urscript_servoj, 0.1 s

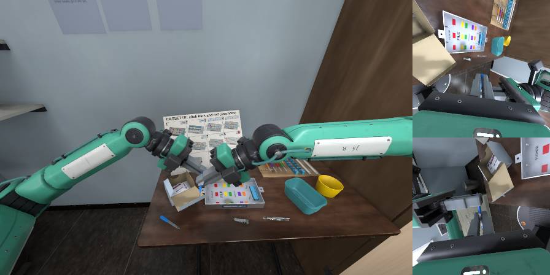R joints 116 46 -103 131 -69 33 -95, 421 -3 992, 7 76 -64, -5 -64 -77, 7. L joints 75 38 -57 120 103 -67 -105, 462 -1 992, -5 -77 -64, -5 -64 77, 5. Torso joints 479. Base. Camera 145 -4 1295, 86 -3 -50, -4 -100 0
servoj([2.0297, 0.8025, -1.7920, 2.2927, -1.2027, 0.5784, -1.6579]) # right
rq_move(238) # right
servoj([1.3048, 0.6583, -0.9967, 2.0984, 1.8004, -1.1761, -1.8297]) # left
rq_move(244) # left
set_torso([0.479])
set_base([0.000, 0.000, 0.0000])

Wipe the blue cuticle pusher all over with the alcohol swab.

servoj([2.0440, 0.8025, -1.7988, 2.3245, -1.2258, 0.5637, -1.6123]) # right
rq_move(236) # right
servoj([1.3048, 0.6589, -0.9966, 2.0968, 1.7964, -1.1743, -1.8294]) # left
rq_move(254) # left
set_base([0.000, 0.000, -0.0003])
